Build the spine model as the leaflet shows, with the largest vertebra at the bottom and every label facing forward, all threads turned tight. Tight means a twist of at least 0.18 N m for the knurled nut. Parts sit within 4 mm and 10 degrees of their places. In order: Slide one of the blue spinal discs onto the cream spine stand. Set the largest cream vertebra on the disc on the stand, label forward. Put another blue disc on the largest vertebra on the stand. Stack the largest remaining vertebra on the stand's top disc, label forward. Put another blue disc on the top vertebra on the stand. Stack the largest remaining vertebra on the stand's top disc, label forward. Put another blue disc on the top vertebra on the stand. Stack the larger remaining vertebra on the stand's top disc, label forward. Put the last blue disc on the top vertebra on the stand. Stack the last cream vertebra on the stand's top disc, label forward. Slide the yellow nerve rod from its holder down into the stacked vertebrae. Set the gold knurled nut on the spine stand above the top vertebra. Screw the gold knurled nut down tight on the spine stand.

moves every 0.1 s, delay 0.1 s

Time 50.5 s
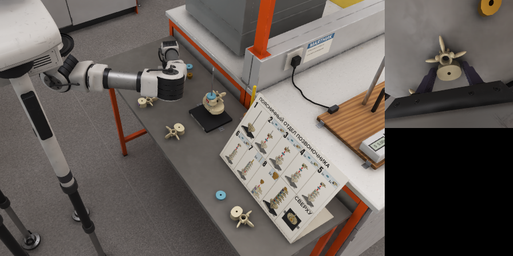C550 R481799556500600500600500501061e485712471

R500500500500500500497
hold
R500500500500500500497
hold
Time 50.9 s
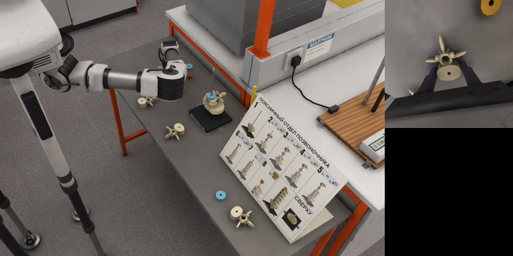C550 R481799556500600500600500501055e485712471

R500500500500500500497
hold
R500500500500500500497
hold
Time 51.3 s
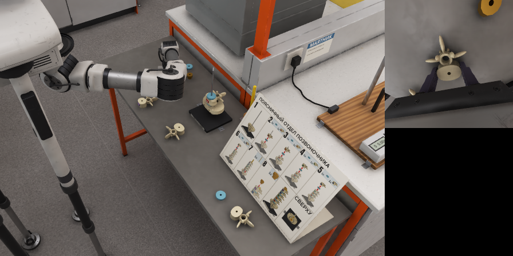C550 R481799556500600500600500501050e485712471

R500500500500500500497
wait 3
R501486499500504500500
R502472497500509500500
R505458494500513500500
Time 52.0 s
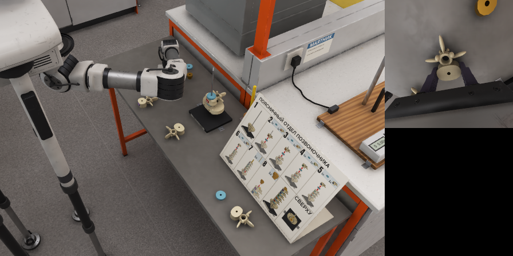C550 R482796555500600500600500497050e485711470

R508453489500516500500
R512451484500517500500
R514452481500517500500
R516453479500517500500
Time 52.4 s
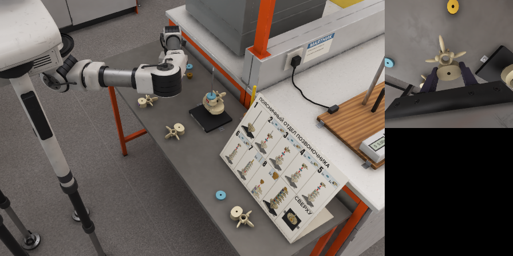C550 R486774549500600500596500471050e483697461

R516454479500517500500
R516454479500517500500
R516453479500517500500
R516453478500517500500
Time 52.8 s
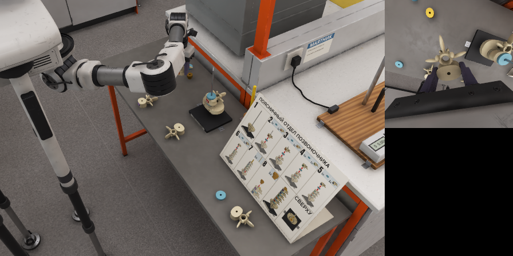C550 R492757541500600500587500451050e479689454

R516454478499516501500e487481484
R518456477499517501500
R519459475500518500500
R523466469500518500500
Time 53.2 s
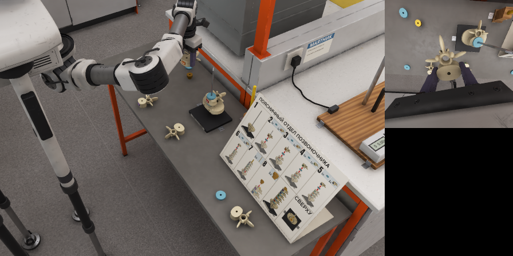C550 R499738532500600500573500431050e473681447

R526475466500517500500
R523487469500514500500
R517495477500510500500
R510499487499506500500
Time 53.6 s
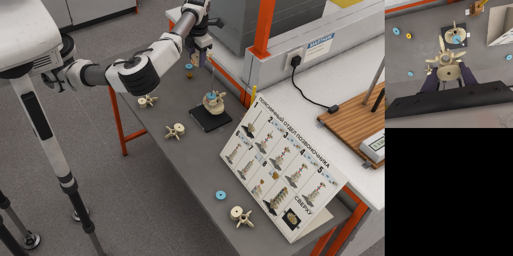C550 R509729519500600501555501417050e468676440

R504500495
hold
hold
hold
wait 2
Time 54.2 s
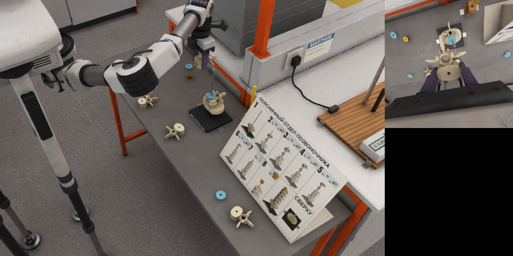C550 R510729517500600500552500415050e467676439

R513501501500500500496
R525502501500500500509
R530504501
R527505501
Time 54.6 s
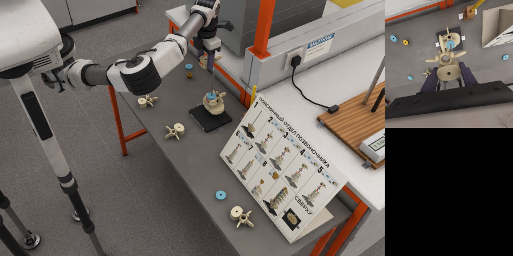C550 R517729517499600500553500415050e469677441

R517506500
R506507500
R500508500
R500508500
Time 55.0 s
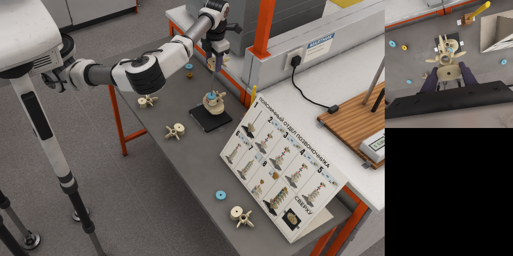C550 R523732518500600500553500415050e472679444

R500505500
R500502500
hold
hold
R500510500501500498500
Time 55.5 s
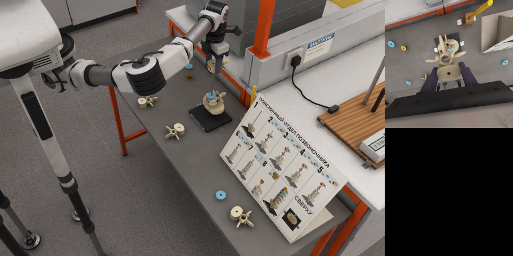C550 R523734518500600500552500415050e472680444

R500519500503500495500
R501519500506500491500
R501512500509500487500
R501508500510500484500
